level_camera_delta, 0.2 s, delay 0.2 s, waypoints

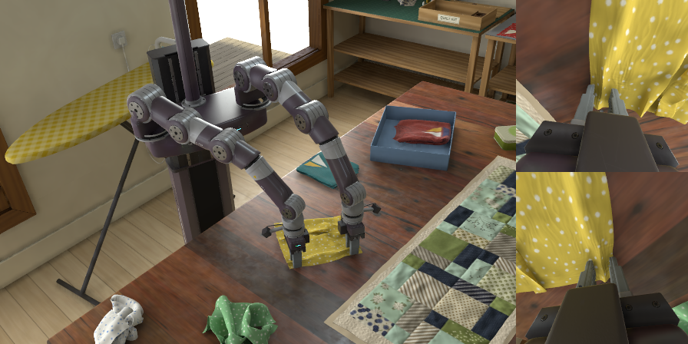R 23 1200 1231, 1 100 -1, 20 -1 -98, 27. L 214 1201 1277, 1 100 -1, -21 1 98, 28. Base. Camera 1214, -5 56 83, 100 9 0

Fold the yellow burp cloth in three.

R498502506500500500495 L498502506500500500494 B500500500
